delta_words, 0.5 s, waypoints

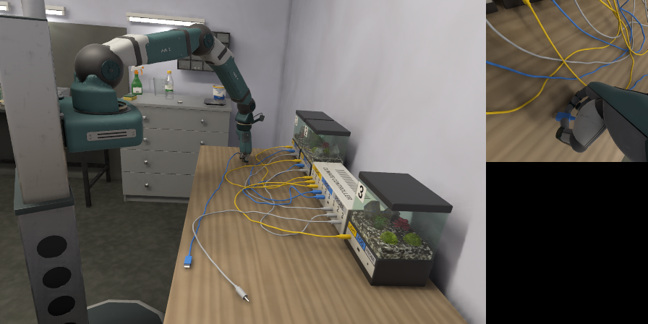R 32 476 1324, -17 81 56, 18 58 -79, 4, tips 17 33 107, 19 59 109, 6 46 61. Base. Camera 491, 3 35 94, 100 -8 0

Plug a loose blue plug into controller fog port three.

R right 0 open 4t500496501i499503500m500500500 B500500500
